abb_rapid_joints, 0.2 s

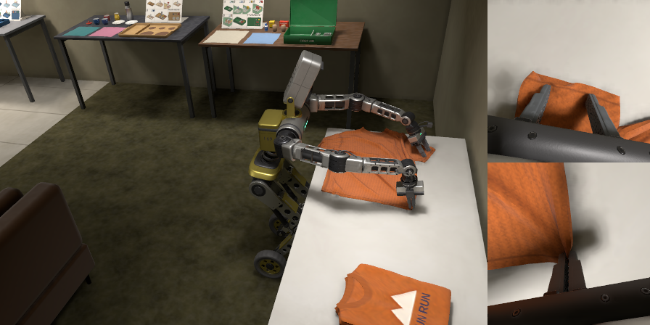R joints 97 27 -108 41 103 -73 -77, 649 -296 810, 20 0 -98, 98 0 20, 3. L joints 88 20 -97 42 93 -48 2, 722 174 798, 54 -20 -82, -35 -94 0, 55. Torso joints 259. Base. Camera 477 -1894 2133, -29 77 -57, 95 30 -9
T_ROB_R: MoveAbsJ [96.6,27.0,-108.5,41.5,102.9,-73.0,-76.7], vmax, fine, tool0;
T_ROB_R: g_MoveTo 3.1;
T_ROB_L: MoveAbsJ [88.0,19.9,-97.3,42.3,93.2,-47.9,2.4], vmax, fine, tool0;
T_ROB_L: g_MoveTo 55.5;
Set_torso [258.6];
Set_base [0.0,0.0,0.0];

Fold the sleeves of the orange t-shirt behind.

T_ROB_R: MoveAbsJ [96.6,26.9,-108.5,41.3,102.9,-72.9,-76.7], vmax, fine, tool0;
T_ROB_R: g_MoveTo 0.0;
T_ROB_L: MoveAbsJ [87.7,19.7,-97.3,42.0,93.1,-47.7,2.4], vmax, fine, tool0;
Set_base [-0.1,0.0,0.0];
